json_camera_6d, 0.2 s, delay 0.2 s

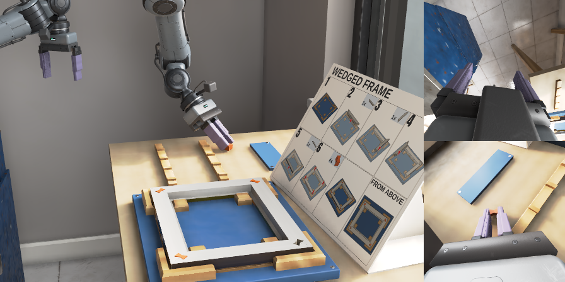R 36 5 1511, 63 77 -11, -51 30 -80, 17. L -437 -194 1663, 1 94 34, 94 11 -33, 94. Base. Camera 1317, -1 -94 -34
{"right": {"position": [0.036, 0.005, 1.511], "rotation": [0.587, -0.560, -0.585, -0.514, 0.301, -0.803], "gripper": 0.017}, "left": {"position": [-0.437, -0.194, 1.663], "rotation": [0.344, -0.321, 0.882, 0.939, 0.109, -0.327], "gripper": 0.094}, "base": [0.000, 0.000, 0.000]}

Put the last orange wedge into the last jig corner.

{"right": {"position": [0.034, 0.003, 1.511], "rotation": [0.587, -0.560, -0.585, -0.514, 0.301, -0.803], "gripper": 0.032}, "left": {"position": [-0.437, -0.194, 1.663], "rotation": [0.344, -0.321, 0.882, 0.939, 0.109, -0.327], "gripper": 0.094}, "base": [0.000, 0.000, 0.000]}
